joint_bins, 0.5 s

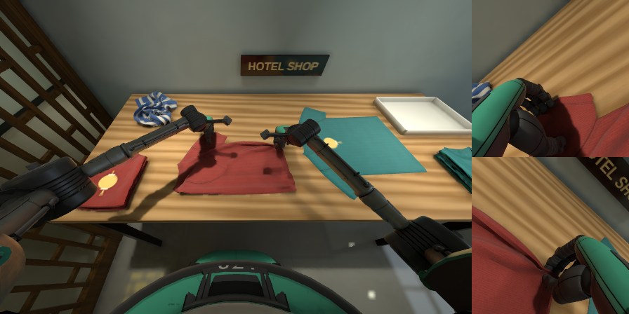R joints 28 34 -35 103 17 -69 39, 540 -172 825, 4 0 -100, 100 1 4, 0, tips 17 44 121, 20 60 125, 4 59 125, -12 54 122, -28 55 109. L joints 57 31 -67 83 27 -62 56, 606 114 817, 3 -1 -100, -100 -1 -3, 48, tips 15 -15 125, 21 -78 125, 4 -79 125, -12 -79 122, -28 -81 109. Torso joints 276. Base. Head 0 48. Camera 117 0 1322, 60 0 -80, 0 -100 0

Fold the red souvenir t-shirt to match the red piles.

128 128 128 127 128 128 128 0 128 128 128 128 128 128 128 128 128 128 128 128 128 128 128 127 127 128 126 127 130 128 106 129 121 127 128 131 128 128 130 128 128 133 128 128 133 128 128 128 128 128 128 128
